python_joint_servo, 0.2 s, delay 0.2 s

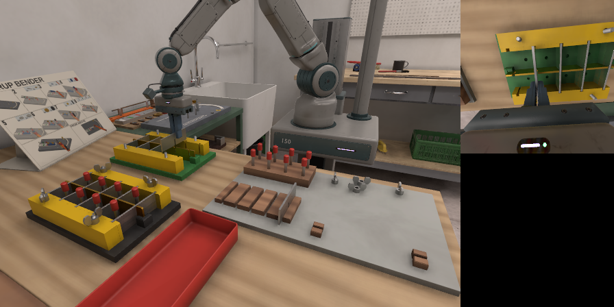R joints 45 31 1 103 -1 46 -43, 419 -356 97, 0 0 -100, -1 -100 0, 3. Torso joints 503. Base. Camera 1043 167 371, -81 -43 -40, -46 89 -3
arm.servo_j([0.794, 0.547, 0.018, 1.801, -0.017, 0.798, -0.756])
arm.gripper.move(0.003)
torso.move(0.503)
base.move(0.000, 0.000, 0.000)

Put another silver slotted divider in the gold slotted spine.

arm.servo_j([0.795, 0.550, 0.019, 1.809, -0.015, 0.778, -0.757])
arm.gripper.move(0.000)
